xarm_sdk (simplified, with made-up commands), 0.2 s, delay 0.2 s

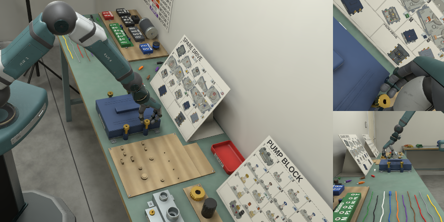R 498 333 75, -8 -14 -99, 74 65 -15, 28, tips 14 26 125, 24 69 126, 7 69 126. Base. Camera 782 -706 1109, -15 73 -67, 94 30 12
arm.set_servo_cartesian([498.0, 332.6, 74.7, -171.4, 3.2, 131.8])
arm.set_gripper_position(245)
arm.move_thumb(14.5, 25.9, 124.6)
arm.move_index(23.9, 68.6, 125.7)
arm.move_middle(6.7, 68.6, 125.6)
base.move(0.0, 0.0, 0.0)

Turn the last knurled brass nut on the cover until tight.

arm.set_servo_cartesian([499.2, 335.6, 80.2, -156.3, 4.1, 142.5])
arm.set_gripper_position(243)
arm.move_thumb(14.7, 25.7, 124.6)
base.move(-0.1, 0.0, 0.0)
